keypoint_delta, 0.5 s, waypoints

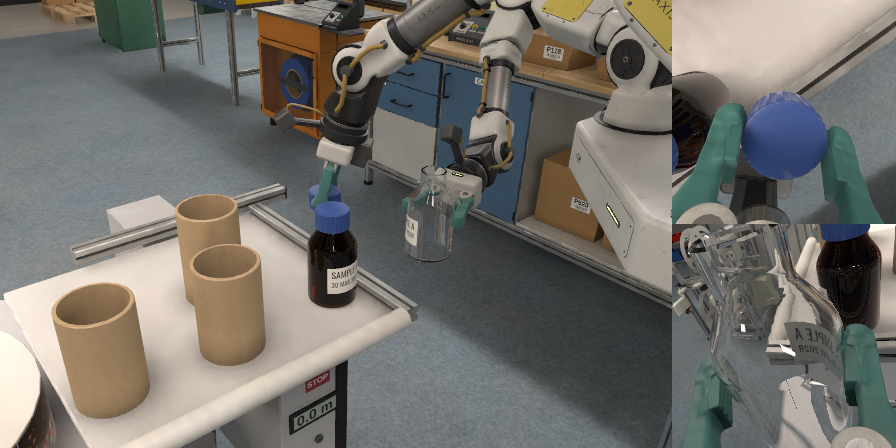R 146 421 829, -59 14 -80, -81 0 59, 68. L -13 392 839, -25 97 5, 22 1 98, 45. Camera 1516, 0 47 88, 100 0 0

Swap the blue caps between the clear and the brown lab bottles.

R433490564468500516497500511 L427578496491500488504500506
